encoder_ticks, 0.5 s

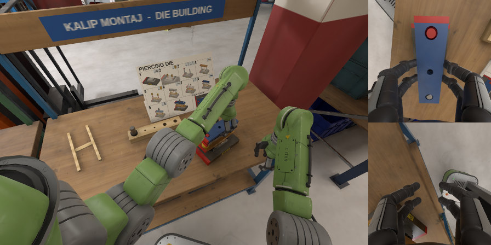R joints 3 -18 91 35 128 138 -71, 502 -222 77, 0 0 -100, -96 -27 0, 38, tips 18 -26 146, 18 27 146, -18 27 147, -18 -27 147. L joints -24 26 69 11 50 -135 -55, 579 -22 142, 0 0 -100, 63 78 0, 45, tips 18 31 146, 18 -30 146, -18 -30 146, -18 32 146. Torso joints 721. Base. Camera 110 18 704, 62 16 -77, 25 -97 0
2084,1838,3085,2448,3501,3615,1239,38,18,-26,146,18,27,146,-18,27,147,-18,-27,147,1777,2346,2829,2175,2617,517,1423,45,18,31,146,18,-30,146,-18,-30,146,-18,32,146,721,0,0,2048

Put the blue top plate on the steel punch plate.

2084,1841,3082,2447,3501,3614,1239,37,18,-27,146,18,27,146,-18,27,147,-18,-27,147,1778,2342,2817,2184,2608,530,1413,51,18,36,146,18,-33,147,-18,-33,147,-18,36,147,721,0,0,2048
